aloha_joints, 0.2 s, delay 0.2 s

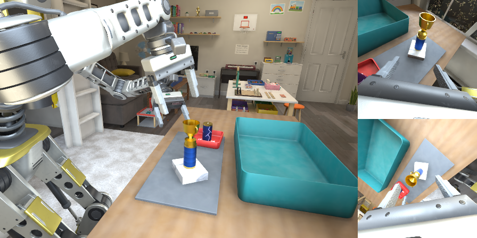R joints 93 44 -74 107 -96 95 118, 475 -163 251, 30 7 -95, -79 -53 -29, 90. L joints 41 35 -45 105 -102 57 -27, 474 20 128, 25 -79 -56, -95 -30 0, 90. Torso joints 352. Base. Camera 434 -677 384, 7 94 -33, 100 -7 2
[0.715, 0.608, -0.783, 1.836, -1.782, 1.000, -0.477, 0.82, 1.625, 0.774, -1.287, 1.869, -1.678, 1.660, 2.068, 0.82, 0.352, 0.000, 0.000, 0.000]

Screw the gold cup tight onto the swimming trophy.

done
